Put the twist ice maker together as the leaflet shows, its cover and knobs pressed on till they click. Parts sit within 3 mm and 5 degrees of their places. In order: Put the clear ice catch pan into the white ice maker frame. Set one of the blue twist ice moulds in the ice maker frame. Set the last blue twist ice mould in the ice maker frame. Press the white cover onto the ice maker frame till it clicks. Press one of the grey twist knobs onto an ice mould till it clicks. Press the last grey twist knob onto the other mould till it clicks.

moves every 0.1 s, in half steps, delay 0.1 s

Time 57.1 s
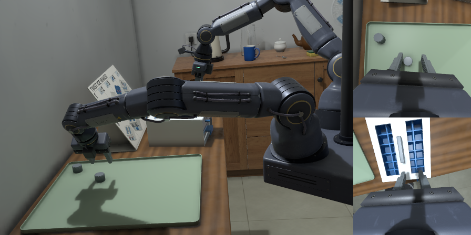C518 R506609651477597506525500597035e596524638 L423637565510582556598500482050e487568498

R426514484 L489514482500508500500
R453516490500500502500
R474514496 L502498500
hold
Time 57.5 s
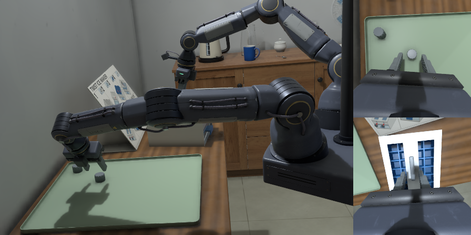C518 R492613648475597506524500597035e582533636 L421639561514582556597500476050e485575501

hold
hold
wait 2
R506498501
hold
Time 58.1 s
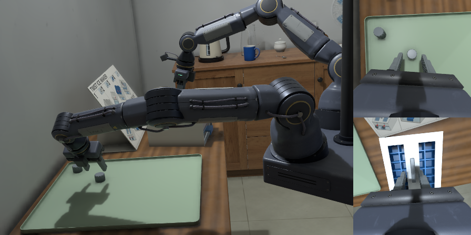C518 R491613648475597506524500597035e581534636 L421640561514582556597500476050e485575501

hold
hold
R502510500 L503508505
R500524502 L504520511
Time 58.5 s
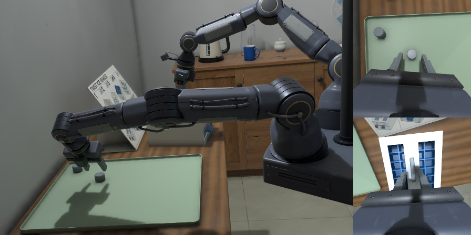C518 R491613648475597506524500597035e581534636 L421640561514582556597500476050e485575501

R497536504 L506532513
R497538504 L506536513
R497534504 L506532511
R500528502 L505524509
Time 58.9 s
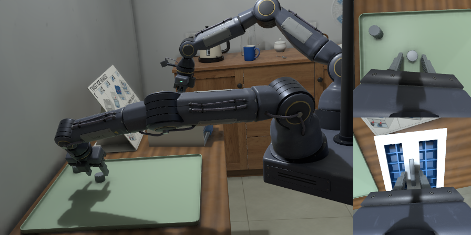C518 R490620649475597506524500597035e579537637 L421646564514582556597500476050e484579503

R500514502 L505512505
hold
hold
hold
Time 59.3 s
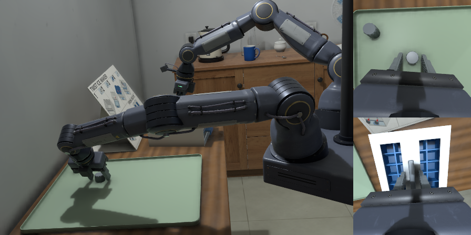C518 R490624649475597506524500597035e577539637 L422650565514582556597500476050e484581504

R504498499500498500466 L502496500500500500460
L502496500500500500460
L502498500500500500460
L504498501500500502460
L504498501500500502467
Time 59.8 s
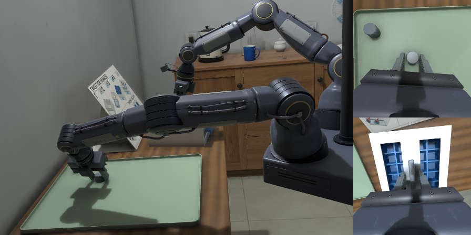C518 R490624649475597506523500597032e578539637 L421650565514582556597500476033e484581504

hold
hold
hold
L502488498
L502474498498502502500
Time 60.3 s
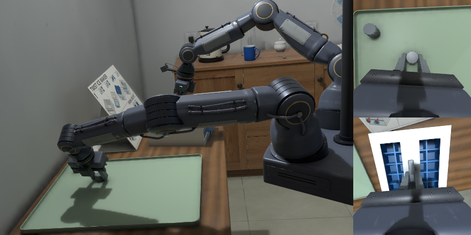C518 R490624649475597506523500597013e578539637 L421650565513582556597500476031e484580504

L518466499489514508500
L543468499474530520500
L567474501463542526500e517414493
L585478502457548529500e524406500
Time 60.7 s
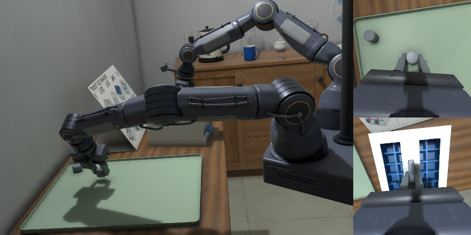C518 R490624649475597506523500597013e578539637 L427644564512590543592506462031e486566502

L597482504457550529500
L605484503457548529500
L606488507459548530500
L608490511459548530500
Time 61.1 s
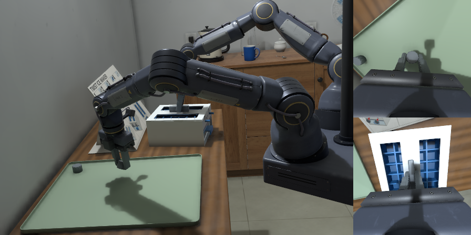C518 R490624649475597506523500597013e578539637 L444641565502599514574508433031e492550504

L605494515459546528500
L604494519459546528500e523456571
L603496525459546528500e517474582
L599498528459546528500e513488595
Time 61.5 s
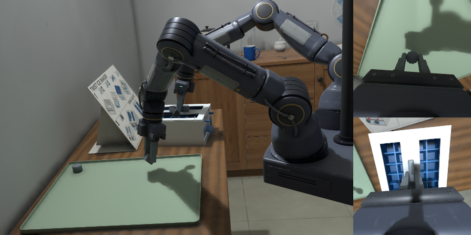C518 R490624649475597506523500597013e577539637 L467639568480597487545497411031e499536516

L596498536461544530500e513502609
L593498541461544528500
L589498549461542528500
L588498557463542526500
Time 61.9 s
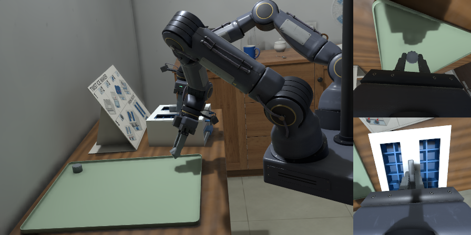C518 R490624649475597506523500597013e577539637 L487639575452583471516476404031e502535539

L585498564466540525500
L580498570466538525500e562548632
L575496577468536523500e570550617
L571496585470534521500e580548604
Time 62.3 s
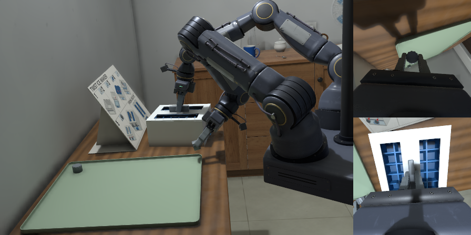C518 R490624649475597506523500597013e577539637 L505639589429563469495452412031e513543568

L564494589472532520500e597534591
L560492595475528518500e609522576
L553490598482522513500e610512558
L548490601491514507500e592520545
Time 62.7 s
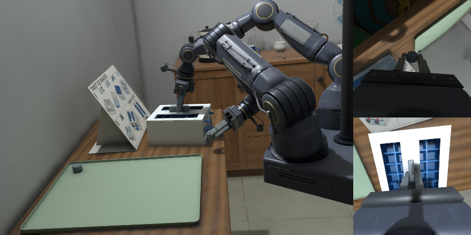C518 R490624649475597506523500597013e577539637 L519638608414545476485433427031e534551588

L540488604497506504500e562530532
L532488602
L524486601
L518482602
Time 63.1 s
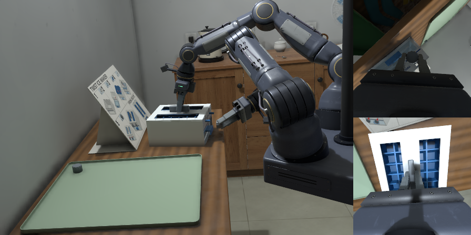C518 R490624649475597506523500597013e578539637 L528636631411540479484429432031e550557597

L506482586
L492486560
L485492532
hold
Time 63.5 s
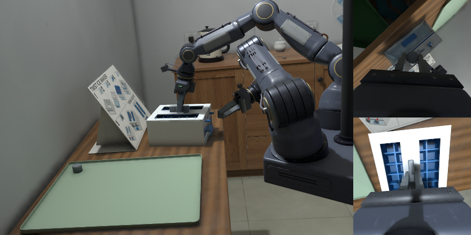C518 R490624649475597506523500597013e577539637 L530633649411540479484429432031e558565600

hold
hold
hold
hold
hold
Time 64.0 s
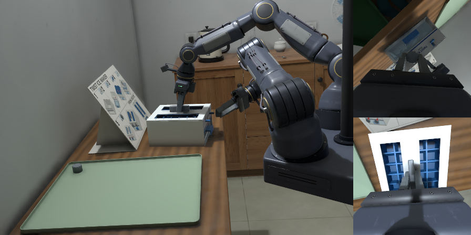C518 R490624649475597506523500597013e578539637 L529632651411541480483429431031e558566601

L499500496
hold
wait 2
R500500498 L494496499
L488496502
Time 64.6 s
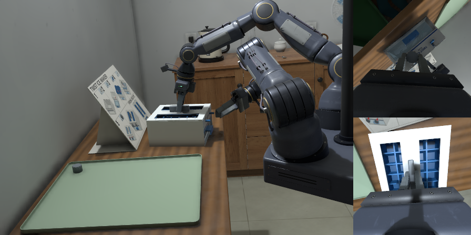C518 R490624649475597506523500597013e578539637 L528633651411541480483429431031e558566601

R500502498 L481496503
R500504498 L481498503
L481498503
R500506498 L481498503
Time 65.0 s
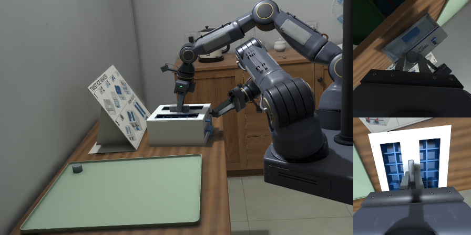C518 R490624649475597506523500597013e577539637 L525632652411541480483429431031e557566601

R504510499500502500500 L484498501
R509514497500504500500 L484498501500502502500
R515518496 L479498503502502502500
R519522495500506500500 L473498504
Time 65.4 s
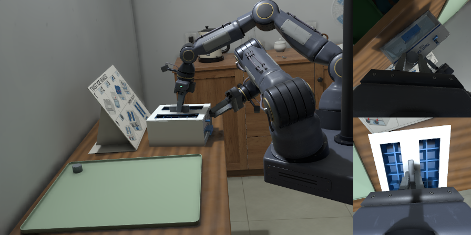C518 R490624649474596506524500597013e577539637 L523632652411541480483429432031e556567601

R521524495 L469496503501502504500
R523526494 L467496503
hold
L469496503
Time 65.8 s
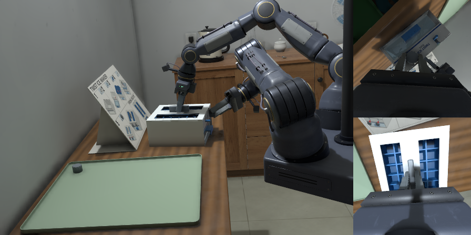C518 R490624649472596507524500597013e578538637 L522632653411541479483429432031e556567601

R521524495 L475496502
R517522497497504491500 L482496499
R512516498497502491500 L488496498502502502500
R509512497 L496498497e490500498
R506508499499500492500 L501498496
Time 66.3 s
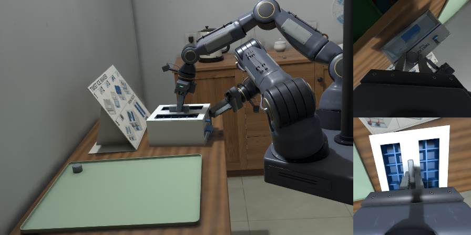C518 R490624649472596507524500597013e578538637 L522632653411541479483429432031e556567601

R502504498 L505498495502500500500
R502502498499500494500 L509498495
R502498500 L509498495
hold
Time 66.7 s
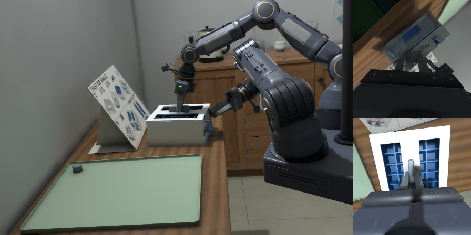C518 R490624649472596506523500597013e578538637 L523632652411541480483430431031e555567600

hold
hold
L507498497500500500519
hold
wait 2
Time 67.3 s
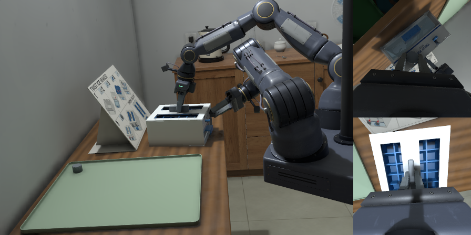C518 R490624649473596506523500597013e578538637 L523632652411541480483430431038e555566600

R503500496
L501500496
L509498495
L527494496
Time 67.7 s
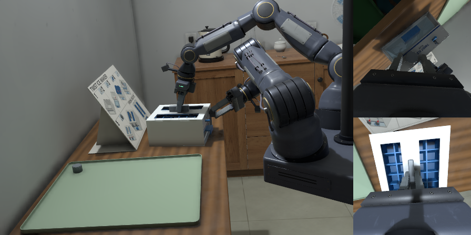C518 R490624649473596506523500597013e578538637 L524632652411541480483430431050e555566600

L543492487
L550496468e525478498
L538502439e514458490
L516510411
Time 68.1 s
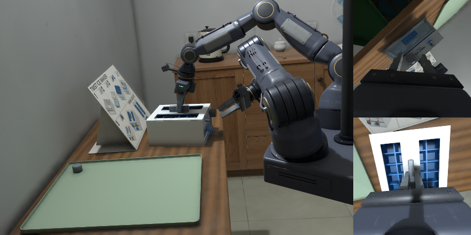C518 R490624649473596506523500597013e578538637 L532631649411541480483430431050e559564600

L493512395
L477510391
L464508395506496499500
L456508400518490501500
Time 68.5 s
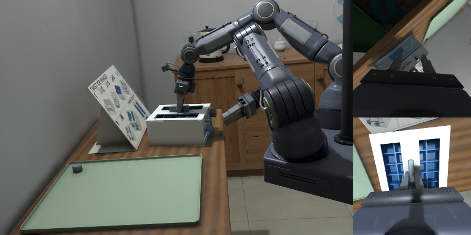C518 R490624649473596506523500597013e578538637 L532634629411540481483430431050e555552596

L447506402532486501500e445462467
L440506409546482501500
L433504412555476501500
L430504418557474501500
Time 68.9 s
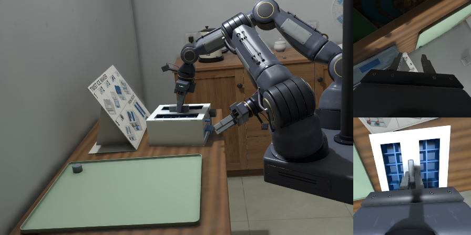C518 R490624649473596506523500597013e578538637 L520635608412544483490447416050e544543588

L425502423561472502500
L424502431563470500500e437472441
L419500436563468500500
L416500442563468500500
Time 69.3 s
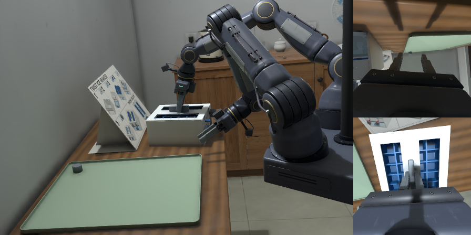C518 R490624649473596506523500597013e578538637 L502636590415552487512495401050e528534573

L419500450561468498500
L416500454561466498500
L415498460559466497500
L416498466558466495500
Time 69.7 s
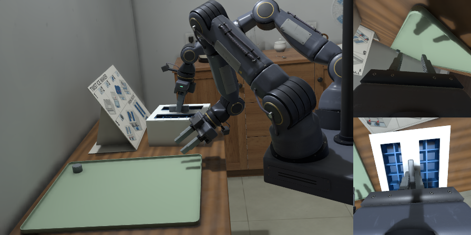C518 R490624649473596506523500597013e578538637 L486636581418557491533533412050e519530561

L416498470558464495500
L413496476558462495500
L414496482556462495500
L413498486556462493500
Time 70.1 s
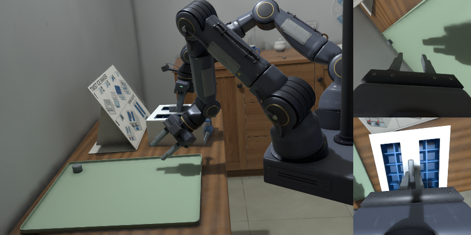C518 R490624649473596506523500597013e578538637 L467636575423563495555563445050e511528545

L412498490554460491500
L410496493554458491500
L411498500554458491500
L412498504552458490500
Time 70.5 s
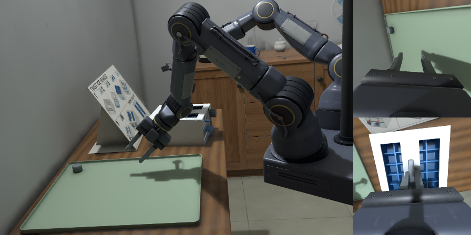C518 R490624649473596506524500597013e578538637 L447636573428569500569572493050e505529533

L412498508552456490500
L417498515550456490500e468538483
L416498517549456488500
L418500521547456485500
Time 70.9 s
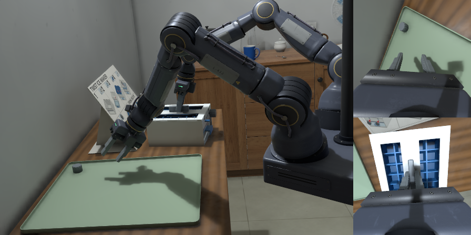C518 R490624649473596506524500597013e578538637 L428636575433574504568559543050e499536528

L421500526547454485500
L424502530547452485500
L430502529547452485500
L443504527543452485500
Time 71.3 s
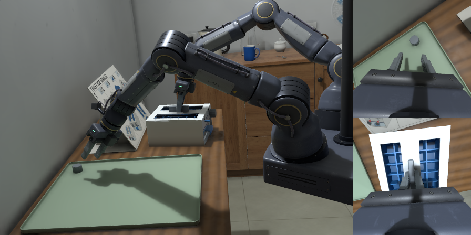C518 R490624649473596506524500597013e578538637 L410637580439579509551530581050e492547528

L458506524536460488500
L477510517524472492500
L493508505513484496500
hold
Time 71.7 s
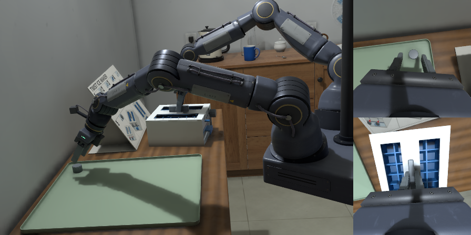C518 R490624649473596506524500597013e578538637 L400639585444582513526503597050e488559530

L502498500
hold
hold
hold
hold
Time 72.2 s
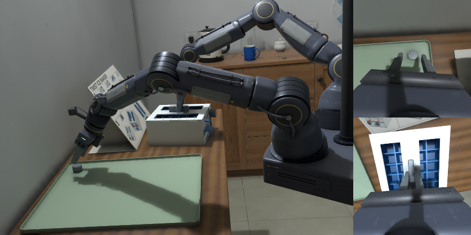C518 R490624649473596506524500597013e578538637 L399640585444582513524500597050e487559531

L504496501
L506496503
hold
hold
hold
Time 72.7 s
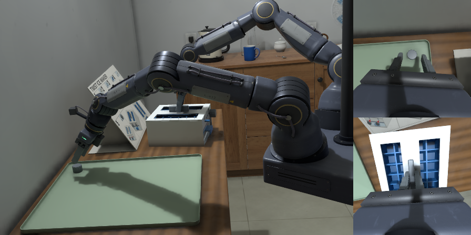C518 R490624649473596506524500597013e578538637 L400639586444582513524501597050e488559531

L498508500
L496520501
L491534503
L489538504502500500500
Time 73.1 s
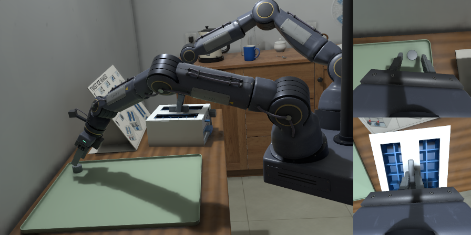C518 R490624649473596506524500597013e578538637 L399643586444582513524501597050e487561532

L491534503e489544504
L496524501500500500500e493534503
L498512498
hold
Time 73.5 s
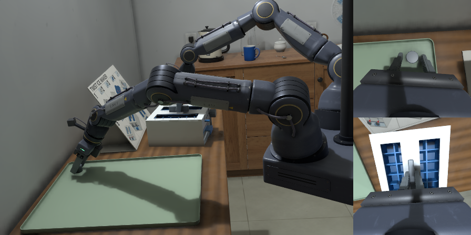C518 R490624649473596506524500597013e578538637 L397650586445582514524500597050e485569533

hold
L504498501
L504498501500500500460
L504498501500500500460
L502498500500500500460
hold
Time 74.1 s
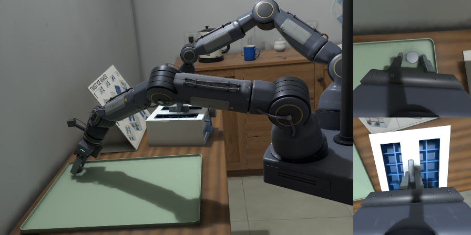C518 R490624649473596506524500597013e578538637 L397650586444582514524500597043e485569533

L502496498500500500464
hold
L502494500
L504482501498502502500
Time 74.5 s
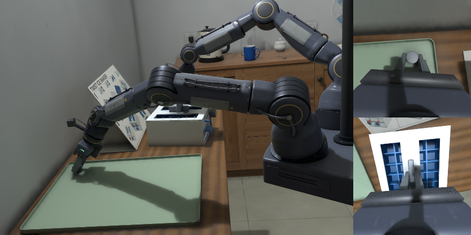C518 R490624649473596506524500597013e578538637 L397650586445582513524500597031e485569533

L508466503495508503500
L525464508480524509500
L548474516465540515500
L572480520457548517500
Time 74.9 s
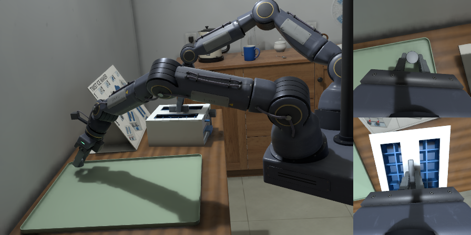C518 R490624649473596506524500597013e578538637 L400644588442581512535511593031e486564533

L590482519453550517500
L603484515453548515500e536430526
L608486509453546515500e538438526
L611488504451546514500e540444529
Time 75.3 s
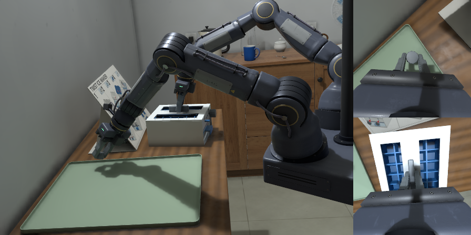C518 R490624649473596506523500597013e578538637 L419641591436577508562545564031e493548537

L609488502451544512500e538454528
L611490500449542512500e538460528
L612490498449542512500
L612490498448542510500
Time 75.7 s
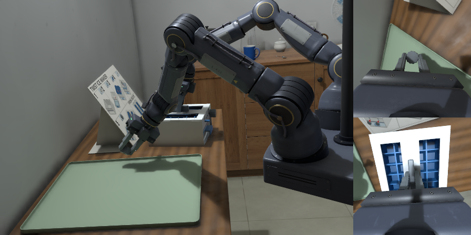C518 R490624649473596506523500597013e578538637 L443639591430572503571568520031e502537543

L608492497448540510500
L612492498444542509500
L609492500444540509500
L611494504442540507500
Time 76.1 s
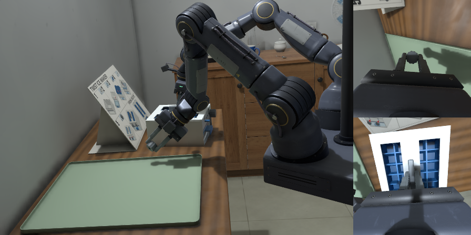C518 R490624649473596506523500597013e578539637 L467637591425567498564571470031e511531551

L608494507440540507500
L604494511440538507500
L599494516440536507500
L596494522441536505500
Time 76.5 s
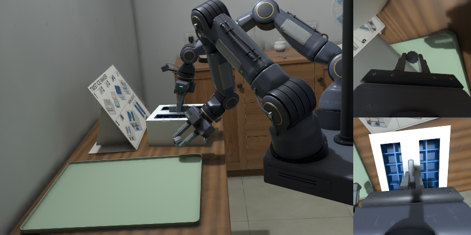C518 R490624649473596506523500597013e578539637 L489636593421560493545550426031e522529563

L589492529441534503500
L583492538439532502500e550524557
L581494548437532502500
L572496554437532502500
